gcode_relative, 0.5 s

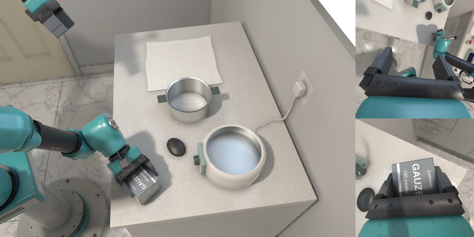R 475 -464 61, 18 -75 -64, -97 -22 -1, 79. L 478 -36 337, 32 -52 -79, -32 -85 43, 94. Camera 435 -798 806, 27 52 -81, 86 -51 -4

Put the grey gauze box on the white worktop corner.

T1 G91 G1 X0.4 Y0.0 Z-10.2 A0.0 B0.0 C0.0 S76.5
